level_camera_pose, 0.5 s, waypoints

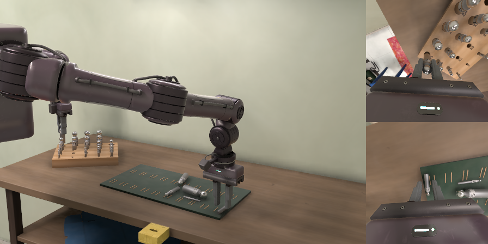R 125 549 1166, 2 100 2, -81 1 59, 26. L -481 487 1687, 0 100 0, 61 0 -79, 20. Base. Camera 586, 0 25 97, 100 -2 0
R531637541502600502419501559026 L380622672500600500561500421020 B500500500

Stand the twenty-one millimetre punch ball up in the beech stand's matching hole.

R531639542501600502419500559026 L380625672500600500561500421000
